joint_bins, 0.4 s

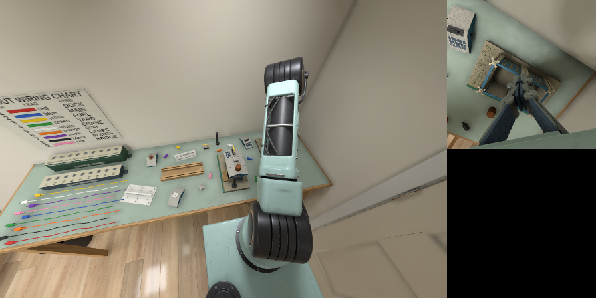R joints 17 59 -25 68 26 58 -90, 568 -322 105, 0 0 -100, 70 -72 0, 0. Torso joints 411. Base. Head -11 52. Camera -6 119 740, 60 -12 -79, -20 -98 0

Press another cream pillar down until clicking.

109 115 130 155 126 114 139 0 128 128 128 128 128 128
